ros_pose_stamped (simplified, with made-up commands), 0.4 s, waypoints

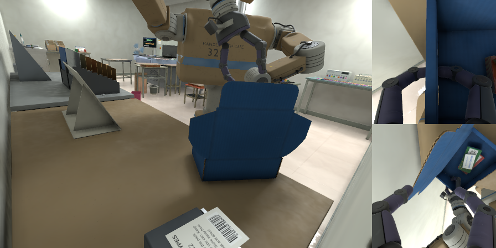R 469 -92 303, 30 38 -87, -77 -44 -46, 73, tips 0 -45 146, 0 45 146. L 435 54 9, 57 6 -82, 4 -100 -4, 4, tips 0 12 129, 0 -9 130. Base. Camera 928 -316 352, -91 16 -38, 14 99 8
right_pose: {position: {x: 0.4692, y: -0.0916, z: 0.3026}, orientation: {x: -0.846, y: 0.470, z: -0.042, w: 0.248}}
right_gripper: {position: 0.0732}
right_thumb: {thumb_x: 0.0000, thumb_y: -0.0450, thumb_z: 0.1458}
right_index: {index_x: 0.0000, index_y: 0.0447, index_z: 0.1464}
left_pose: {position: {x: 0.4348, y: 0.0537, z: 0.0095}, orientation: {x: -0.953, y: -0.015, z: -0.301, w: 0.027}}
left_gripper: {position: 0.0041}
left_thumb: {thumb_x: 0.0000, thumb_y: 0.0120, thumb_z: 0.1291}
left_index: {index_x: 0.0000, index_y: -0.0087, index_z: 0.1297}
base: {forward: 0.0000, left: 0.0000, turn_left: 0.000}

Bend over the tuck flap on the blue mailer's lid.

right_pose: {position: {x: 0.5150, y: -0.0946, z: 0.3126}, orientation: {x: -0.722, y: 0.638, z: 0.029, w: 0.268}}
right_thumb: {thumb_x: 0.0000, thumb_y: -0.0453, thumb_z: 0.1458}
right_index: {index_x: 0.0000, index_y: 0.0446, index_z: 0.1463}
left_pose: {position: {x: 0.4354, y: 0.0540, z: 0.0085}, orientation: {x: -0.954, y: -0.013, z: -0.298, w: 0.026}}
left_gripper: {position: 0.0001}
left_thumb: {thumb_x: 0.0000, thumb_y: 0.0005, thumb_z: 0.1216}
left_index: {index_x: 0.0000, index_y: 0.0103, index_z: 0.1162}
base: {forward: 0.0001, left: 0.0000, turn_left: 0.000}
